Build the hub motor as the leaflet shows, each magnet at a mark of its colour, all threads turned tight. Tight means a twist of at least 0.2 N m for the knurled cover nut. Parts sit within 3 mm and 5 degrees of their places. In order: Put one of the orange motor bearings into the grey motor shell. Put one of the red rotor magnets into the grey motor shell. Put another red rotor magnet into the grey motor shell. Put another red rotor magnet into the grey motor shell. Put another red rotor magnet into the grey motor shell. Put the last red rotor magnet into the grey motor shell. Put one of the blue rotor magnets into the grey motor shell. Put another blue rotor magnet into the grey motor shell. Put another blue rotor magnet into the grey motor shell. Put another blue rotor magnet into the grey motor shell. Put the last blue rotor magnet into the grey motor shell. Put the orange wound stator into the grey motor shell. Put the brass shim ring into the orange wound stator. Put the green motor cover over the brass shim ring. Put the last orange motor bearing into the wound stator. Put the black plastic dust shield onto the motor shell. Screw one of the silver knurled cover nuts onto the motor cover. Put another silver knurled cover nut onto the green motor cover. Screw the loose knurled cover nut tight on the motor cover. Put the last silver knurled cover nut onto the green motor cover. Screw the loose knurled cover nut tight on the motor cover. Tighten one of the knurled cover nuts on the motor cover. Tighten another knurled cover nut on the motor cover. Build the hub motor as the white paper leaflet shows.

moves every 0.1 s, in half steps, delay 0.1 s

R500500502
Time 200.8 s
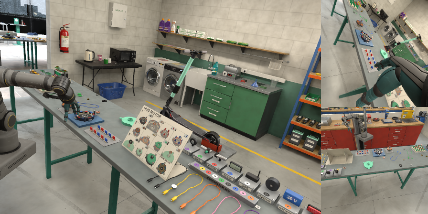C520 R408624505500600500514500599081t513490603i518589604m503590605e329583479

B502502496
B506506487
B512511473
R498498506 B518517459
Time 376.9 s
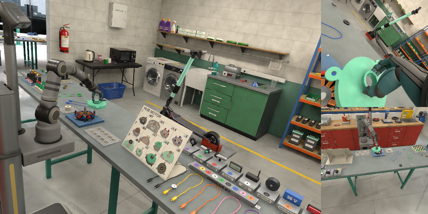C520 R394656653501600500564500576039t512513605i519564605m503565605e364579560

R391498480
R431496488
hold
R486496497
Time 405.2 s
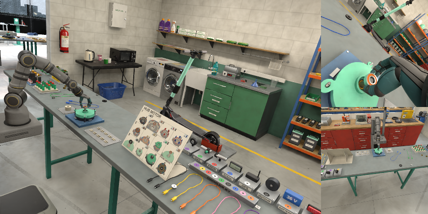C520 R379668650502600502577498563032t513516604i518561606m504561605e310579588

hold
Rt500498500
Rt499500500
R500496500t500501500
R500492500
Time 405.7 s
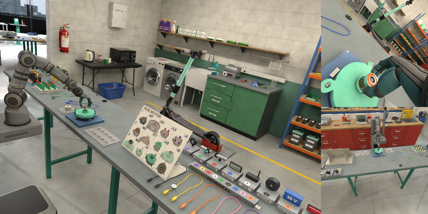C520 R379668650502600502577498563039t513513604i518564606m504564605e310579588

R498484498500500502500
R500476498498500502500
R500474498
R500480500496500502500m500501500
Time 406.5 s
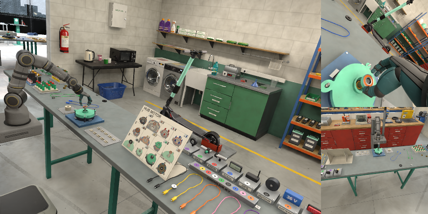C520 R378664650500600500577500563038t513514604i518564606m504565605e308578587

hold
Rt500505500i500494500m500496500
Rt500510500i500489500m500490500
Rt500503500i500497500m500499500
Rt501517496i499489497m500495499
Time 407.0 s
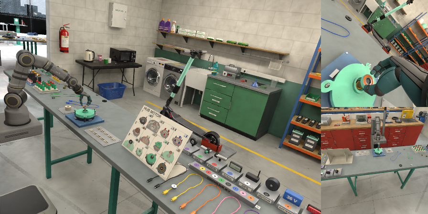C520 R379664650500600500577500563025t513520605i518557606m504559605e308578587

Rt500502500i500496500m500497500
Rt500502500i500497500
Rt499498502m500496501
Rt500509498i500493498m500497499
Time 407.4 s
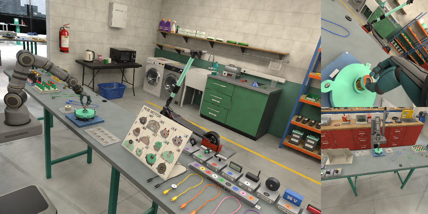C520 R379664650500600500577500563017t513525604i518553605m504556605e308578587

Rt500499500i501500500m500499500
Rt500499500i500502500m500499500
hold
R502506500
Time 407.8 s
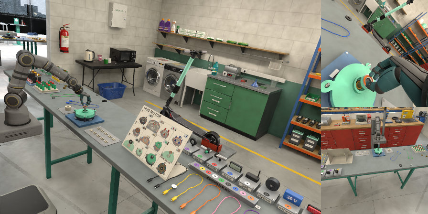C520 R379664650500600500577500563015t513526604i518553605m504554605e308578587

R502510500
R502514500
R502514500
R502514500
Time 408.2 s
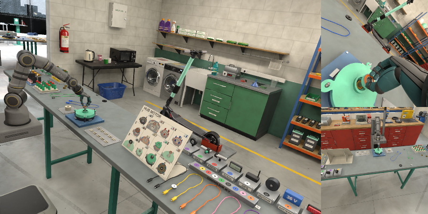C520 R379665650500600500577500563015t513526604i518553605m504553605e309579588

R500518500i500501500
R500520500t501506499i500498500m500499500
R500522500t501507498i500497499
R500524500
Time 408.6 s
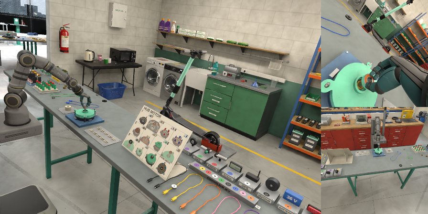C520 R379666650501600500577499563014t513526604i518553605m504553605e310579588

R502526500m500499500
R502526500i500499500
R502526500
R502526500
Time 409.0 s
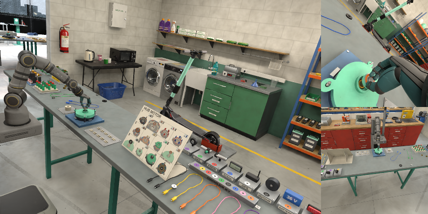C520 R379668650501600500577499563012t513526604i518551604m504551604e311579588

R500528500
R500530500
R502530500
R502530500
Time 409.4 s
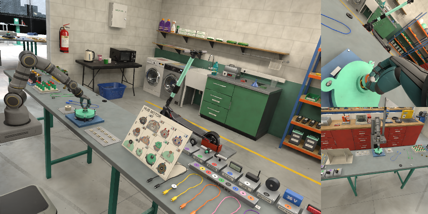C520 R379670650501600500577499563013t513526604i518551604m504551604e312580589

R502528500
R502528500
R502528498
R502530498
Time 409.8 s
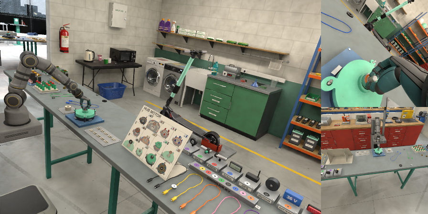C520 R379672650501600500577499563013t513525604i518550604m504551604e313580590

R500532498
R500530500
R502528500
R502528500
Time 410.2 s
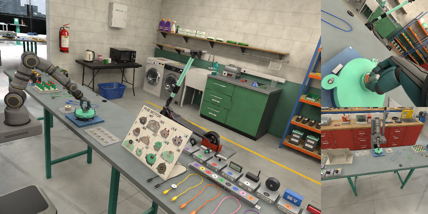C520 R379674650501600500577499563012t513526604i518550604m504551604e314580591

R502532500
R502536498
R502538498
R504502502500500500500
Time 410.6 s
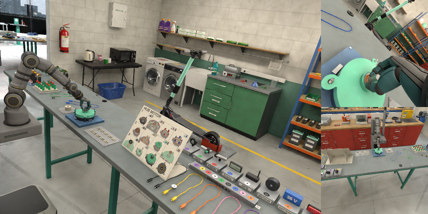C520 R379674651501600501577499563013t512525603i518550604m504551604e314581591

hold
hold
hold
hold
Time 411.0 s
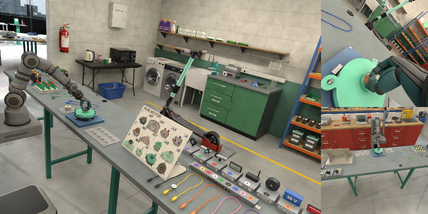C520 R379674651501600500578499563013t512525604i518550604m504551604e314581591

hold
R504486502t501505499i500501500m500502500
R504466502t500496501i500509502m500509502
R504440502t500484501i500520501m500519501
R502424500t500477501i500523501m500520501
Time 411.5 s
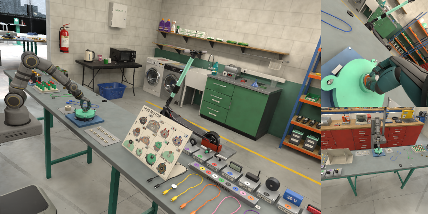C520 R380672651501600500577499563019t513524604i518556605m504556605e312580589

R500424500m500516500
R500436500m500508499
R500458500
hold
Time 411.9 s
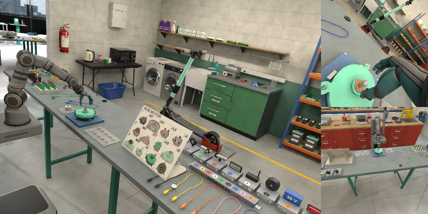C520 R379661651501600500577499563059t513504605i518575606m504575605e307578587

hold
hold
hold
hold
hold
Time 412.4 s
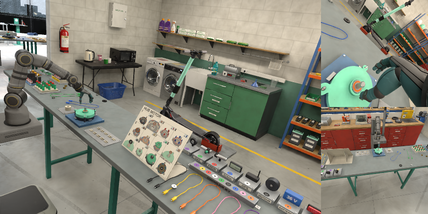C520 R379659651501600500577499563060t513503605i518576606m504576605e306578587

R502500500
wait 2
B503502500
B510509500
B521518501
B532528501
B542535501
